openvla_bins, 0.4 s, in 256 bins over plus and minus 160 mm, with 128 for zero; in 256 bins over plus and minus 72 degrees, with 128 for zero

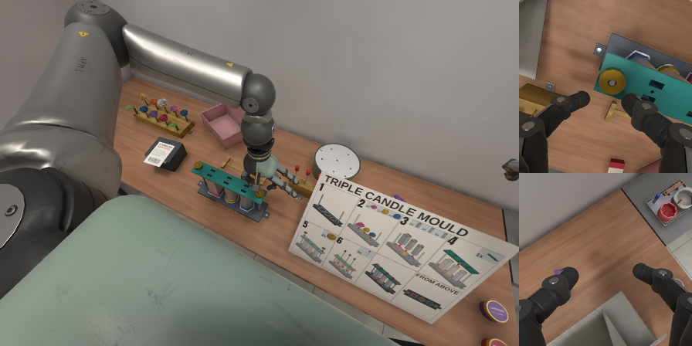R 594 32 457, 53 23 82, 52 67 -52, 52, tips 0 -36 145, 23 103 129, 0 34 146, -23 103 129. L 7 39 652, 5 60 80, -98 -13 16, 30, tips 0 25 145, 23 -103 129, 0 -23 146, -23 -102 129. Base. Head 29 56. Camera 1532, 0 -55 -83

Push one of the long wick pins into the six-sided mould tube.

128 128 128 128 128 128 107 128 128 128 128 128 128 128 128 128 128 128 128 140 119 133 119 123 105 61 128 128 128 128 128 128 128 128 128 128 128 128 128 128 128 128 128
